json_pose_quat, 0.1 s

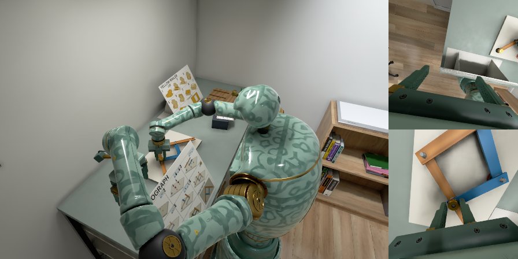R 579 -31 61, 0 0 -100, -87 -48 0, 30. L 417 343 345, 0 0 -100, 0 -100 0, 110. Base. Camera 63 645 937, 33 -71 -63, -90 -43 1
{"right": {"position": [0.579, -0.031, 0.061], "rotation": [0.001, 0.862, -0.508, 0.001], "gripper": 0.030}, "left": {"position": [0.417, 0.343, 0.345], "rotation": [0.000, -1.000, 0.000, -0.002], "gripper": 0.110}, "base": [0.000, 0.000, 0.000]}

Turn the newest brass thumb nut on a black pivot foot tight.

{"right": {"position": [0.578, -0.032, 0.061], "rotation": [0.002, 0.956, -0.293, 0.001]}}
